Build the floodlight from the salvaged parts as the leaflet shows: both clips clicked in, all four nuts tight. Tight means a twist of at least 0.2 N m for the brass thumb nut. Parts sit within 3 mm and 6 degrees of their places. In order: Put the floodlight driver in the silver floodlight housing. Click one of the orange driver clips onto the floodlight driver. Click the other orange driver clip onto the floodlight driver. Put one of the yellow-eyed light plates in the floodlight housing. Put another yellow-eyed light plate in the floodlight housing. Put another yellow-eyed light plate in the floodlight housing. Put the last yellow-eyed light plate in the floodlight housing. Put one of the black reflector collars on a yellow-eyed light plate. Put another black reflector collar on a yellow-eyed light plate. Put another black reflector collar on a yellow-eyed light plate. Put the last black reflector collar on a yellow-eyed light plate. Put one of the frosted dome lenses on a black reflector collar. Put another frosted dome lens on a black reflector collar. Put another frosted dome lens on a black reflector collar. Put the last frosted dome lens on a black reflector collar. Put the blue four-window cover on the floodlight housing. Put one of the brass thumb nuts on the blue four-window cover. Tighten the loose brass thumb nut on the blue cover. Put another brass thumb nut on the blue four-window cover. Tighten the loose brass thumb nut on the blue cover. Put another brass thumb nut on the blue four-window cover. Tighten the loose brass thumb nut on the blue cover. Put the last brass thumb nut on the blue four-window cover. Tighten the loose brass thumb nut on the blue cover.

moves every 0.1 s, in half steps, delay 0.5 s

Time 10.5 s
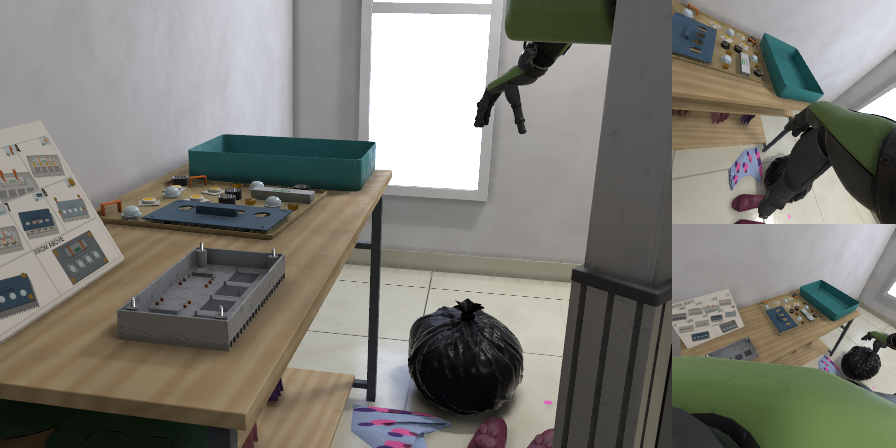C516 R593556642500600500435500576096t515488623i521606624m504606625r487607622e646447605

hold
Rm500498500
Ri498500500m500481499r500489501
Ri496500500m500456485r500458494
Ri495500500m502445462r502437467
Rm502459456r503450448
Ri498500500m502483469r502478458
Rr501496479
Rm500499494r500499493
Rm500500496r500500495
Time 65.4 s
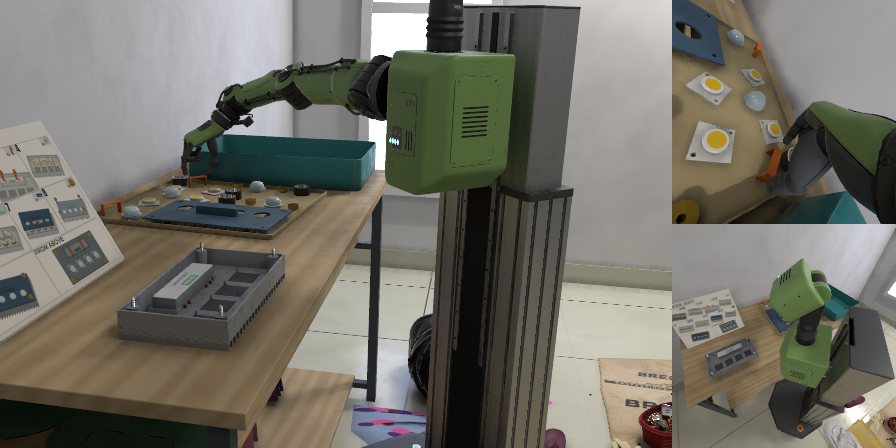C516 R407602718485598512414493449035t515512624i515581626m506544574r490540566e479539675

hold
Rt500506500i500495500
hold
Rt500506500i500495500
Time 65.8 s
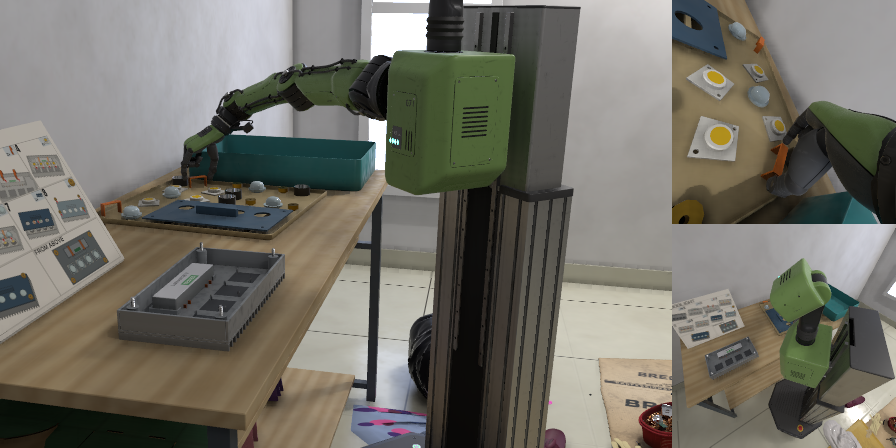C516 R407605718485598513414493449035t515512624i515581626m506544574r490540566e479540675

Rt500504500i500495500
hold
Rt500508499i501490499m500500498r500500498
Rt501514497i502486497m500500497r500500497
Rm500500497
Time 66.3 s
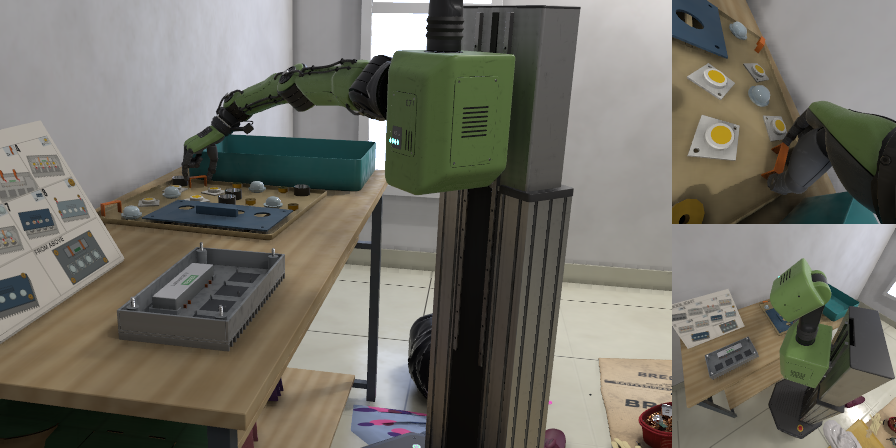C516 R407605718485598513414493449028t515517625i515577626m506544574r490540566e479540675

Rt501516497i501484497m500500497r500500497
Ri501485497m500500497r500500497
Rm500500497
Rm500500497r500500497
hold
R501498498m500500497r500501497
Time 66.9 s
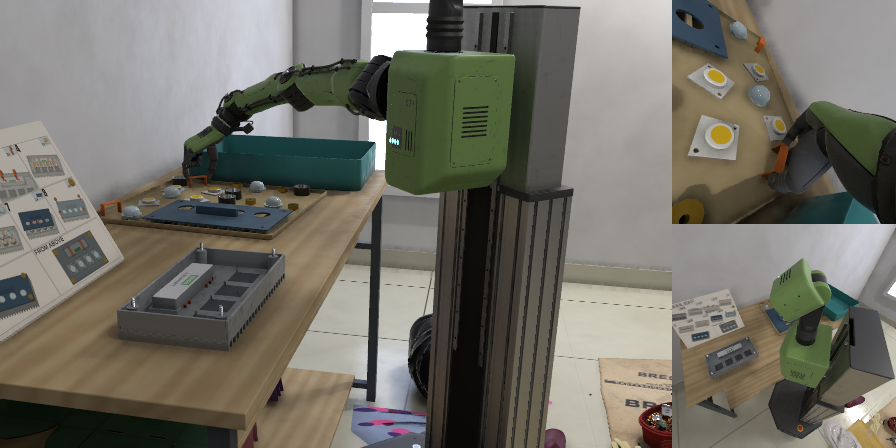C516 R407605718485598513414493449026t515518624i516575625m506544570r490540563e479540675

R501492498e500492500
R500482500m500500497r500501498e500482500
R500472500e500472500
R501464498e500464500
R501456498m500501499r500502499e500458500
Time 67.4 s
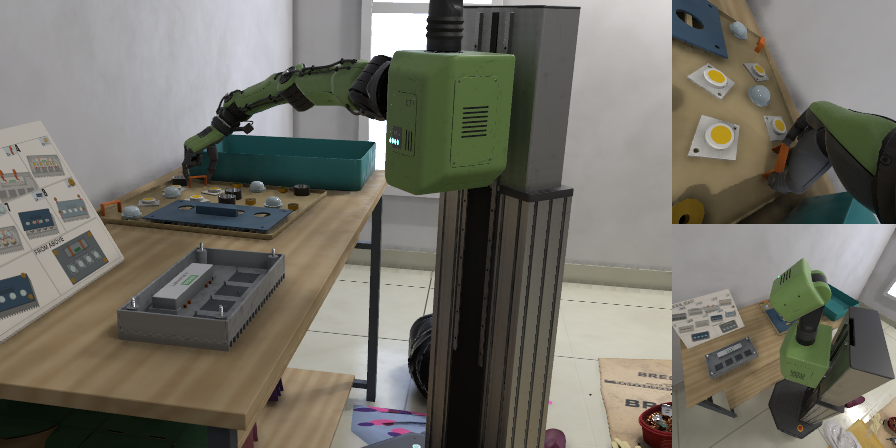C516 R407605718485598513414493449026t515518624i515575625m506544566r490540558e479540675

R501450498e498456499
R500446500e498454499
R501448498e498454499
R501454498e500456500
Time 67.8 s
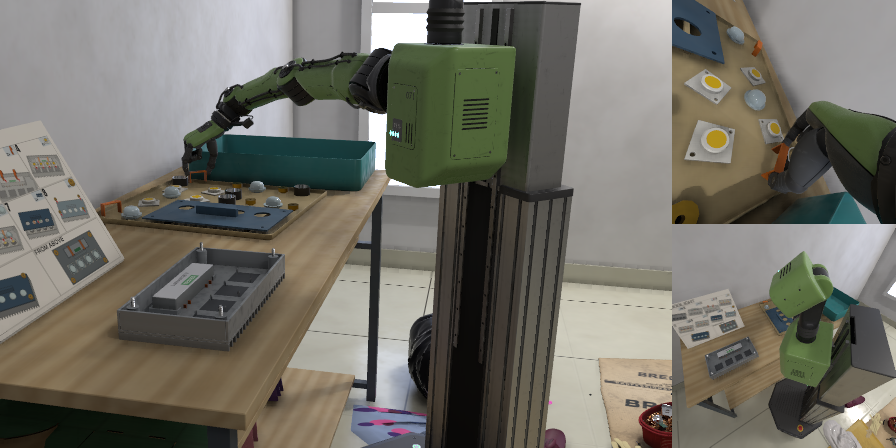C516 R407599718485598513414493449026t515518624i515575625m506544563r490541557e479534675

R503454499e500456500
R503454499e500456500
R501454498e500456500
R501454498e500456500
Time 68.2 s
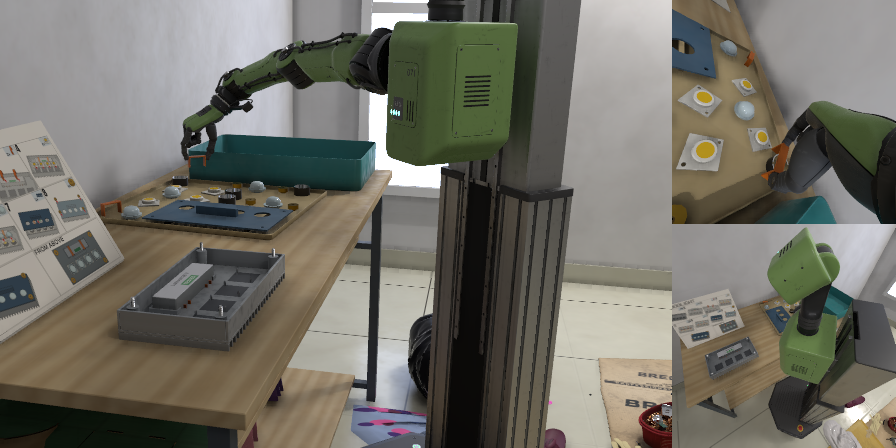C516 R407588718485598512414493449027t515518624i515575625m506545563r490543556e479524675

R501454498e500456500
R501454498e500456500
R501452498e498454499
R501452498e500454500
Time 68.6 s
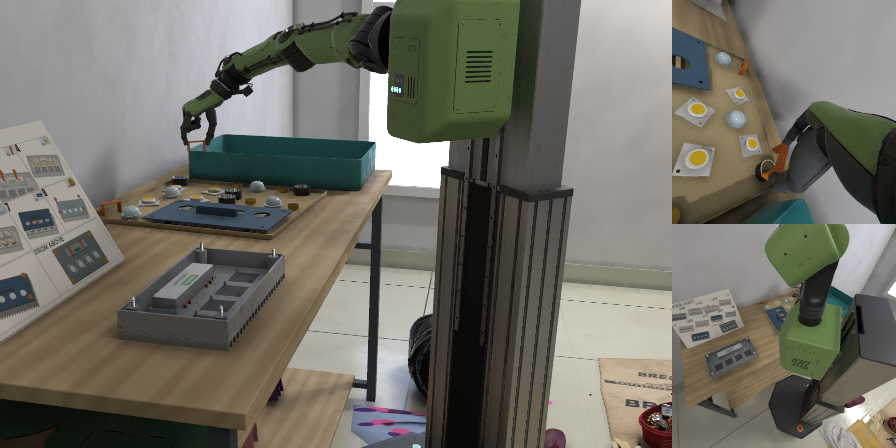C516 R407578718485598512414493449027t515518624i515575625m506545563r490543556e479514675

R501454498e500456500
R501456498e500456500
R501454498e500456500
R501454498e500456500
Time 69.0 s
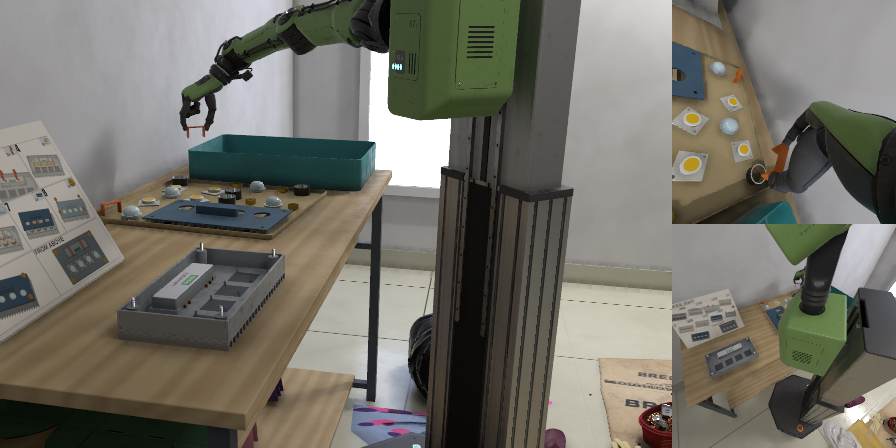C516 R407568718485598512414493449027t515518624i515575625m506545563r490543556e479504675

R501452498e498456499
R501452498e500454500
R501452498e500456500
R501454498e500456500
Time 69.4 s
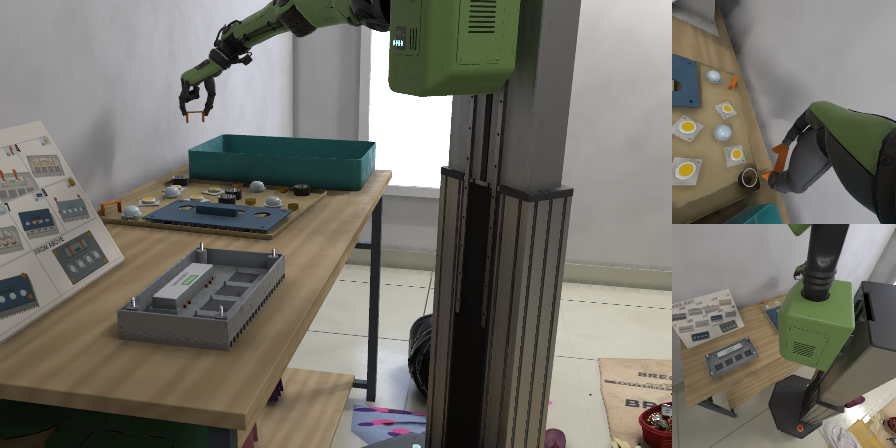C516 R407558718485598512414493449027t515518624i515575625m506545563r490543556e479494675

R501460498e502458501
R501468498e503460502
R501478498e502472501
R500486500e500486500
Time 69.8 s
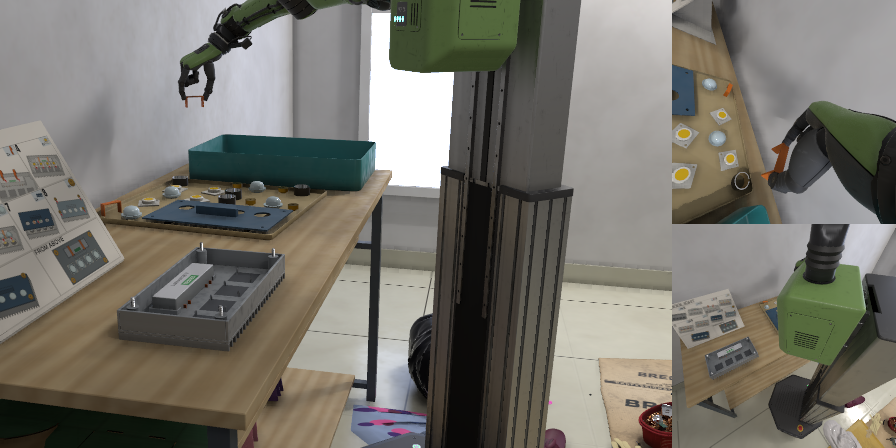C516 R407548718485598512414493449027t515518624i515575625m506545563r490543556e479484675

hold
hold
hold
hold
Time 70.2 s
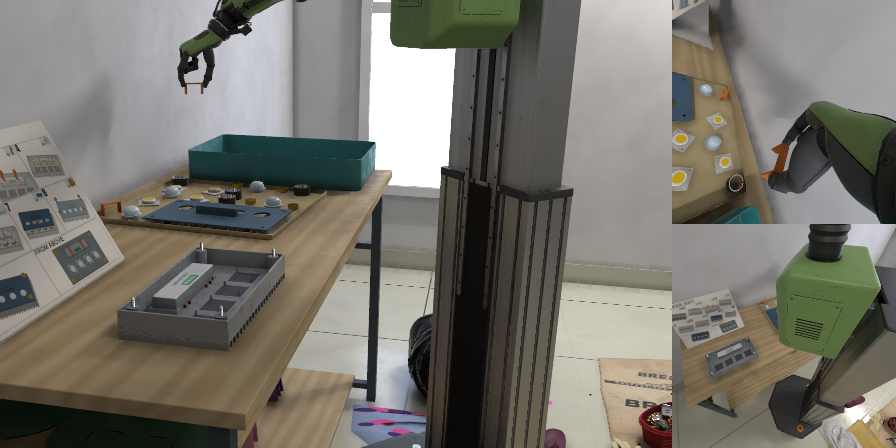C516 R407541718485598513414493449027t515518624i515575625m506545563r490543556e479476675

R497514496500506500500
R492532489497512501500
R490550485496516500500
R487558482497520501500
R489568475496526503500
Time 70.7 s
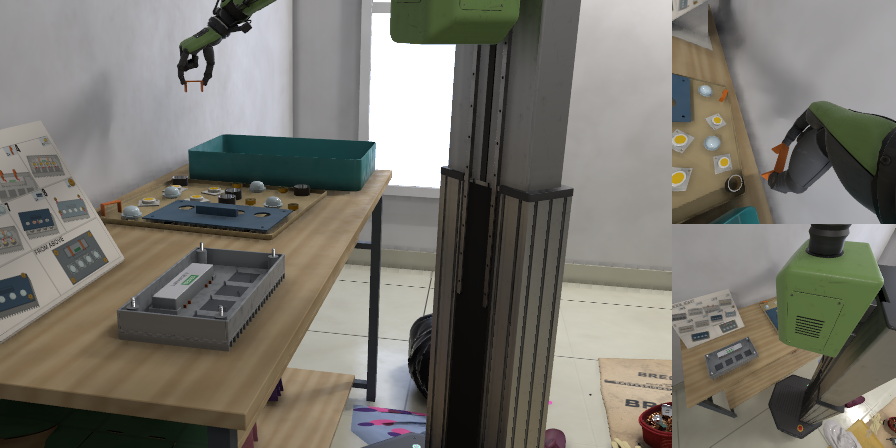C516 R407540718485598513414493449027t515518624i515575625m506545563r490543556e479475675

R490574469496530503500
R493576464496532503500
R498572462497534505500
R503570458497536505500
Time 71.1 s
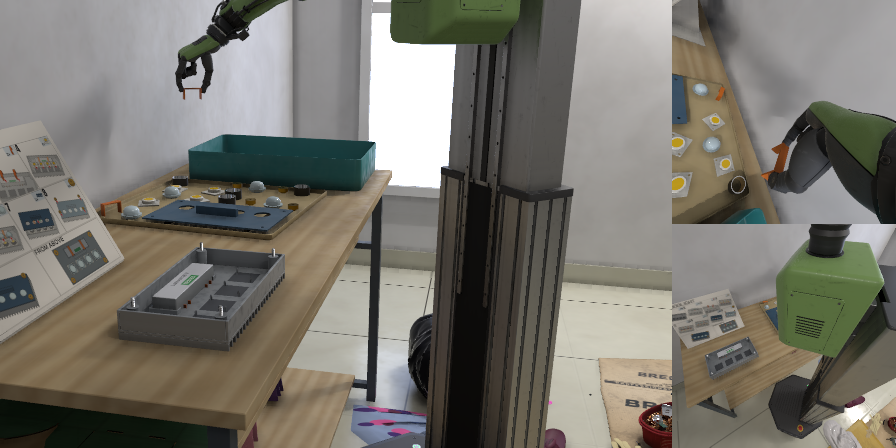C516 R405548716486598512410492458027t515518624i515575625m506545563r490543556e481477676

R509566455499536506500
R515560451499538506500
R521554450498538508500
R526548446500540509500
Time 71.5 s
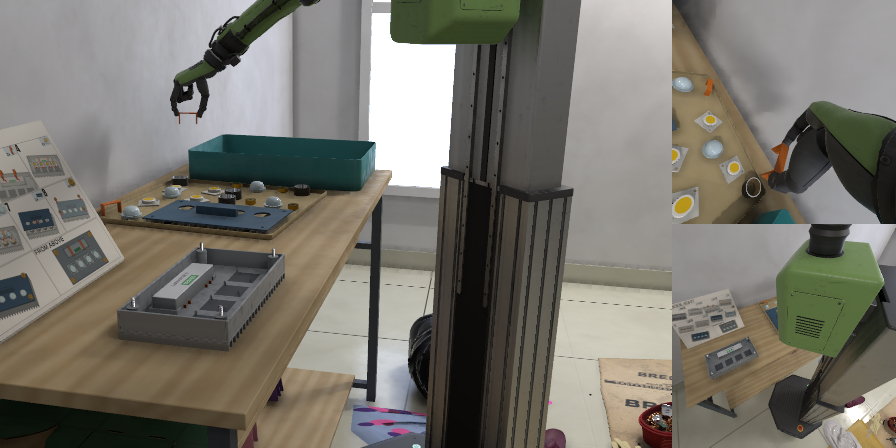C516 R404564709487598512403490479027t515518624i515575625m506545563r490543556e485481677

R531540444501540507500
R536532442501540507500
R541528443499540506500
R545522443497540505500
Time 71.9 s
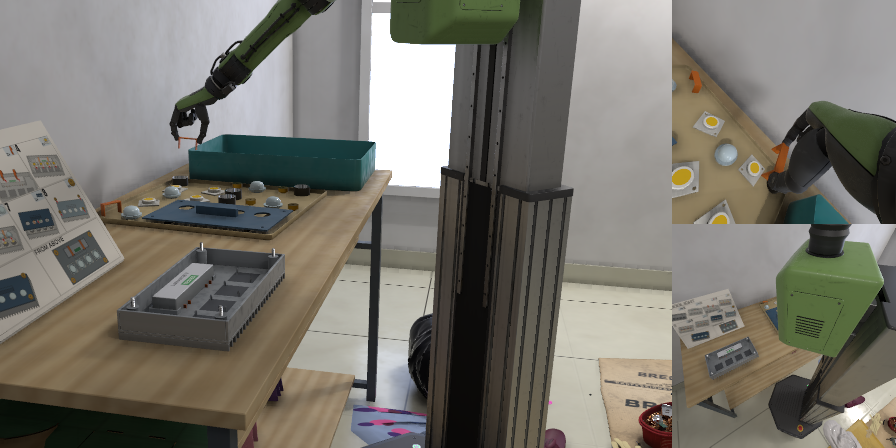C516 R406578699487598514401485507027t515518624i515575625m506545563r490543556e490486679

R548516442497542505500
R549510440498542503500
R551508441497540501500
R550504443496540500500
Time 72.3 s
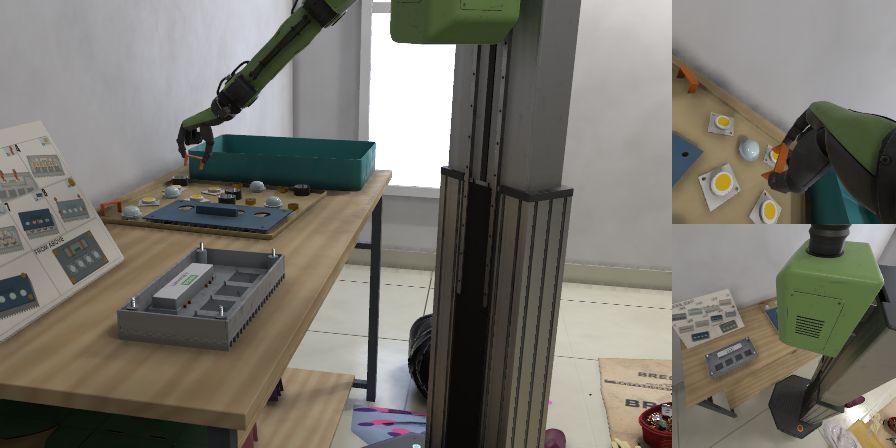C516 R413587687486597518409480536027t515518624i515575625m506545563r490543556e496495679

R550502443496540500500
R549500445494540499500
R545500447495538497500
R540498453495532497500
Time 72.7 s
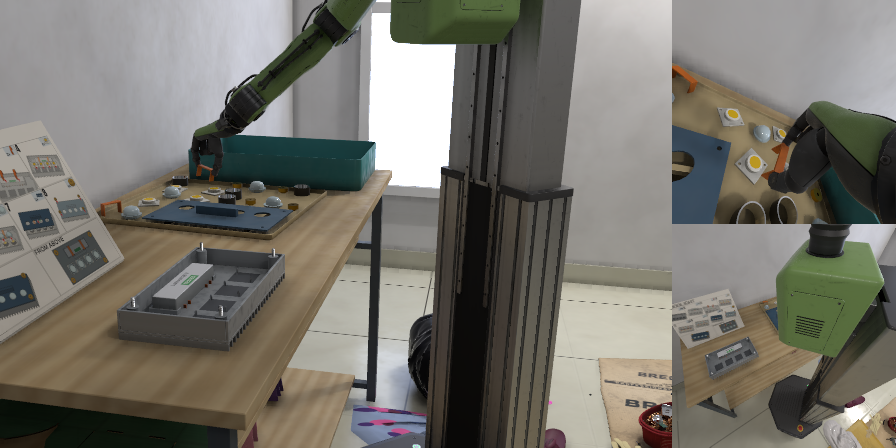C516 R424590674488597520425478562027t515518624i515575625m506545563r490543556e503506676

R534496459495528497500
R530496466497524496500
R525498471497522496500
R520498477497516498500
